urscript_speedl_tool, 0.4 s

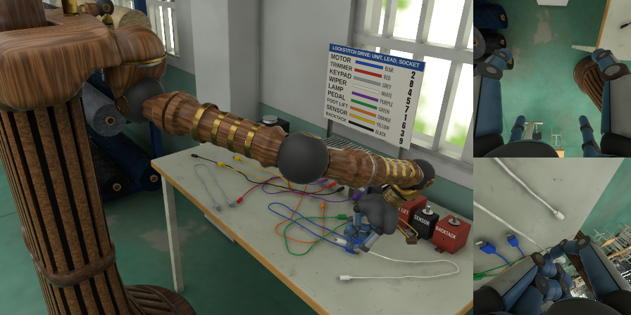R 307 758 927, -58 81 0, -81 -58 1, 0, tips 0 33 125, 9 -1 163, 0 -29 68, -9 -1 163. L -580 477 1859, 0 100 0, 99 0 -14, 195, tips 0 110 179, 110 0 179, 0 -110 179, -110 0 179. Base. Camera 1640, -1 45 89, 100 2 0

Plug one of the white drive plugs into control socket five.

speedl(in_tool([-0.091, 0.153, -0.010, -0.02, -0.35, 0.47]), a=5) # right
rq_move(255) # right
set_thumb([0.000, 0.000, 0.000]) # right
set_index([0.000, 0.000, 0.000]) # right
set_middle([0.000, 0.000, 0.000]) # right
set_ring([0.000, 0.000, 0.000]) # right
speedl(in_tool([0.000, -0.001, 0.000, 0.00, 0.00, 0.00]), a=5) # left
rq_move(0) # left
set_thumb([0.000, 0.000, 0.000]) # left
set_index([0.000, 0.000, 0.000]) # left
set_middle([0.000, 0.000, 0.000]) # left
set_ring([0.000, 0.000, 0.000]) # left
set_base([0.000, 0.000, 0.000])
